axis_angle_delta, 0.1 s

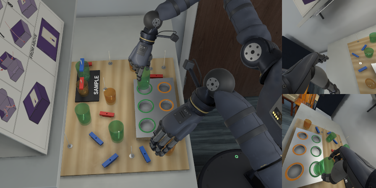R 393 -474 131, 0 -1 -100, 82 57 0, 33, tips 15 12 125, 15 78 126, 6 44 64, -10 40 57, -22 40 52. L 504 -83 344, 0 0 -100, -100 0 0, 96, tips 15 12 123, 21 -106 124, 4 -106 125, -13 -107 122, -28 -104 102. Camera 771 259 1140, -26 -52 -81, -89 45 0

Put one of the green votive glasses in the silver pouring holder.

right position: -0.3 0.6 -0.4; rotation: 0.95 0.28 0.15 0.2; gripper: 1.9; thumb: 0.0 1.3 -0.1; index: 0.1 -1.2 -0.1; middle: 0.0 0.1 -0.1; ring: 0.0 0.0 0.0; little: 0.0 0.0 0.0
left position: 0.0 0.0 0.0
